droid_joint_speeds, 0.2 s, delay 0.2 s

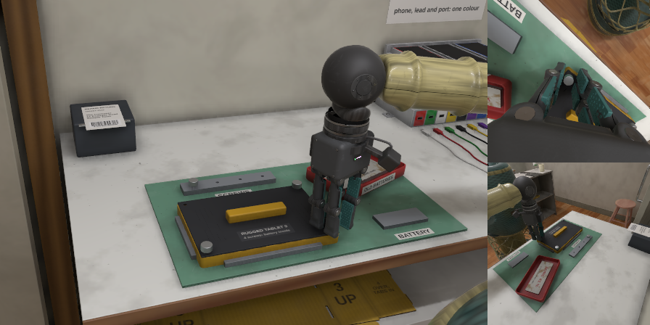R joints 102 45 94 124 -76 -96 -123, 571 -97 49, 0 0 -100, -40 92 0, 24. Torso joints 393. Camera -31 285 513, 82 -31 -47, -33 -94 5

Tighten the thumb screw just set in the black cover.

[-0.07, -0.01, 0.08, 0.01, -0.03, -0.04, -0.59, 0.93, 0.003]
